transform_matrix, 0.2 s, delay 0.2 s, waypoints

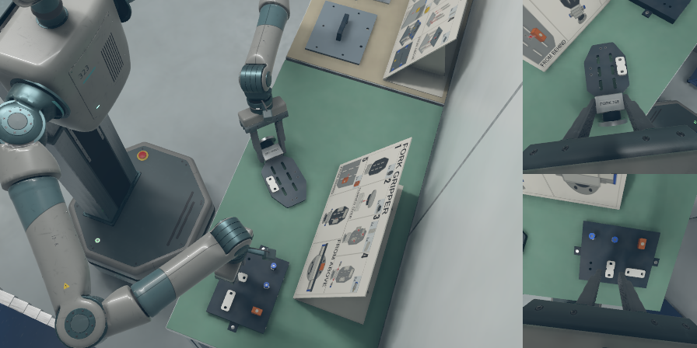R 574 -275 74, 0 0 -100, 0 -100 0, 38. L 532 96 34, 29 -28 -92, -69 -72 0, 60. Base. Camera 770 -591 1415, -16 40 -90, 94 35 -1
right matrix: 1.000 -0.002 0.000 0.574 -0.002 -1.000 -0.002 -0.275 0.000 0.002 -1.000 0.074; gripper: 0.038
left matrix: 0.660 -0.694 0.287 0.532 -0.637 -0.720 -0.277 0.096 0.399 0.000 -0.917 0.034; gripper: 0.060
base: 0.000 0.000 0.000

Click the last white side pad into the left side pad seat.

right matrix: 1.000 -0.002 0.000 0.574 -0.002 -1.000 -0.002 -0.275 0.000 0.002 -1.000 0.057
left matrix: 0.658 -0.696 0.288 0.532 -0.638 -0.718 -0.277 0.096 0.400 -0.002 -0.917 0.036; gripper: 0.050
base: 0.000 0.000 -0.001
